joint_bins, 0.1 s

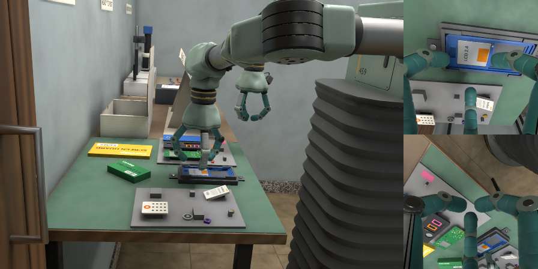R joints 84 47 -89 134 -131 111 129, 357 -186 967, 0 0 -100, -23 97 0, 12, tips 0 -14 133, 12 7 133, -12 7 133. L joints 92 13 -108 85 -112 85 -96, 518 23 911, 0 0 -100, -80 -60 0, 58, tips 0 36 138, 33 -19 139, -32 -19 139. Torso joints 409. Base. Camera 599 846 1235, -10 -95 -29, -99 8 7

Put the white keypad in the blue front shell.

128 128 128 128 128 128 128 23 128 128 128 128 128 128 128 128 128 127 129 129 127 127 129 142 104 128 128 128 128 128 128 128 128 128 128 128 128 128
